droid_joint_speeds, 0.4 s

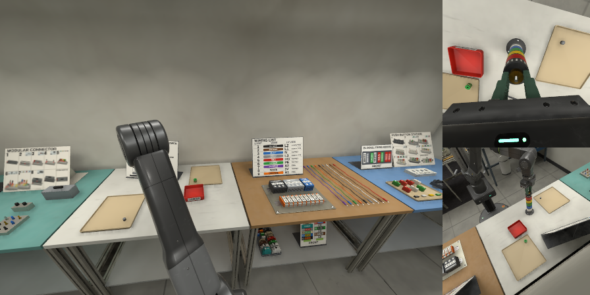R joints -33 44 54 0 82 16, 612 278 1056, 0 0 -100, -29 96 0, 25. Torso joints 455. Camera -76 -9 1528, 89 -11 -44, -12 -99 0

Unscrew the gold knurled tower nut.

[0.00, 0.00, 0.00, 0.00, 0.00, -2.10, 1.00, 0.000]
